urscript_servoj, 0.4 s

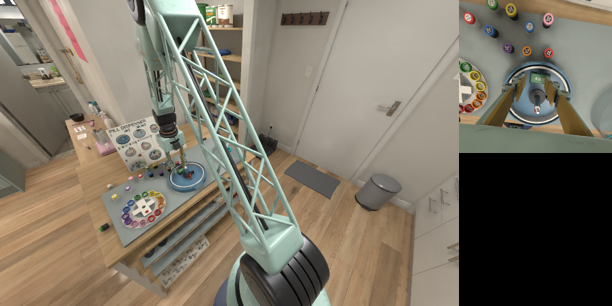R joints 8 39 111 0 29 -10, 744 -101 82, 1 0 -100, 3 -100 0, 54. Torso joints 166. Base. Camera 41 150 746, 55 -54 -64, -70 -71 0
servoj([0.1405, 0.6872, 1.9386, 0.0011, 0.5086, -0.1704])
rq_move(176)
set_torso([0.166])
set_base([0.000, 0.000, 0.0000])

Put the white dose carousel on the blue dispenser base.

servoj([0.0147, 0.6563, 1.9871, -0.0039, 0.4940, -0.0401])
set_base([0.000, 0.000, 0.0001])
